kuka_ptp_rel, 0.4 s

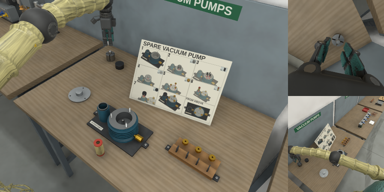R joints 106 -17 8 29 -3 -78 74, 1005 85 1018, -2 -1 -100, 81 58 -2, 42. Torso joints 676. Base. Camera 236 -739 1653, 58 42 -70, 60 -80 2

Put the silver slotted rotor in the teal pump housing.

PTP_REL {A1 -3.40, A2 -0.36, A3 -0.50, A4 -3.90, A5 -0.38, A6 -0.38, A7 -0.65}
